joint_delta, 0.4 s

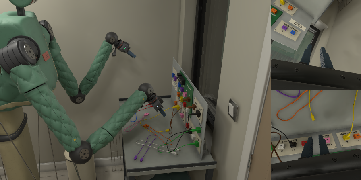R joints 24 14 -34 104 10 -86 28, 801 -46 137, 54 8 -84, -15 99 0, 17. L joints 14 11 14 135 13 -104 17, 663 403 367, 72 8 -69, -30 93 -20, 24. Torso joints 913. Base. Camera 502 -1434 983, 8 90 -44, 99 -10 -2

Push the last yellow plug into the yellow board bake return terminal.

R488500490436494575494489 L500500500500500501500500 B500500500
